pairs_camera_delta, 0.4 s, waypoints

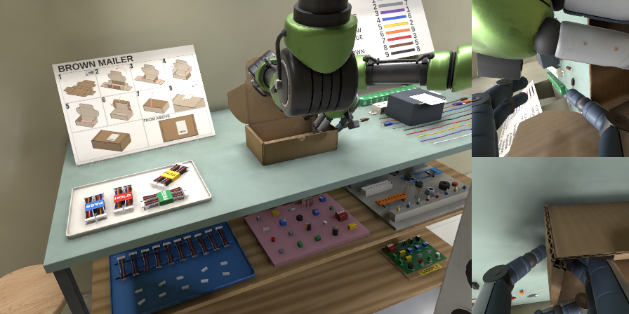R 258 -61 970, -14 65 75, -93 18 -32, 4, tips 0 -11 143, 12 10 145, -12 9 146. L 259 -159 968, 91 1 42, -29 73 62, 50, tips 0 30 144, 12 -38 146, -12 -38 147. Base. Camera 443, -8 -88 -47

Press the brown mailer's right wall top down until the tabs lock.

R: position x=+0 y=+1 z=+1 rotation rx=-0.1 ry=+0.0 rz=+0.0 grip=-4 thumb thumb_x=+0 thumb_y=+17 thumb_z=-9 index index_x=+0 index_y=-12 index_z=-5 middle middle_x=+0 middle_y=-18 middle_z=-9 | L: position x=+1 y=+8 z=+2 rotation rx=-0.5 ry=+0.3 rz=-0.2 grip=+17 thumb thumb_x=+0 thumb_y=+18 thumb_z=+1 middle middle_x=+0 middle_y=+0 middle_z=+0 | base forward=+0 left=+0 turn_left=+0.0
